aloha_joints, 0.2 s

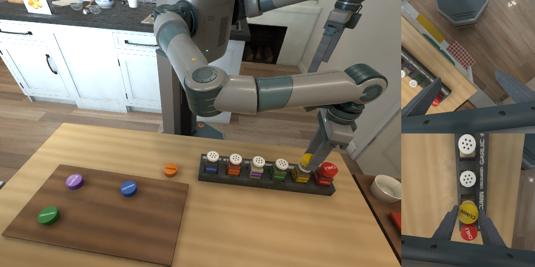R joints 83 34 -74 77 -99 100 -165, 719 -264 131, 0 0 -100, -43 90 0, 46. L joints 112 12 -89 86 -69 97 -105, 586 -17 318, 0 0 -100, 0 100 0, 128. Torso joints 617. Base. Camera 703 -799 593, -45 58 -68, 75 65 5
[1.947, 0.213, -1.557, 1.502, -1.211, 1.686, -1.829, 1.00, 1.451, 0.600, -1.289, 1.339, -1.725, 1.747, -2.875, 0.36, 0.617, 0.000, 0.000, 0.000]

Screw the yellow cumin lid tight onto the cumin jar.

[1.947, 0.213, -1.557, 1.502, -1.211, 1.687, -1.829, 1.00, 1.435, 0.604, -1.293, 1.347, -1.730, 1.734, -2.879, 0.28, 0.617, 0.000, 0.000, 0.000]
